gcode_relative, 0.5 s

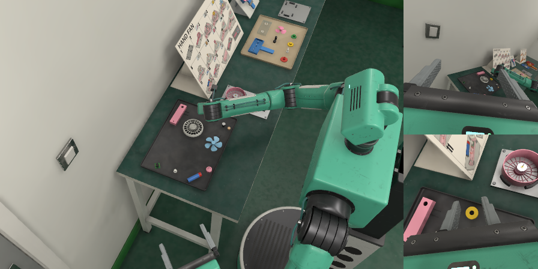R 625 -309 77, 30 -62 -72, -90 -44 0, 41. L 418 419 475, 73 -68 -7, -67 -73 13, 110. Base. Camera 251 718 1526, 20 -50 -84, -92 -38 1

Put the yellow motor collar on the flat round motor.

T1 G91 G1 X1.0 Y2.2 Z-9.8 A-0.2 B0.1 C-1.0 S40.7
T2 G91 G1 X-0.3 Y-0.3 Z0.2
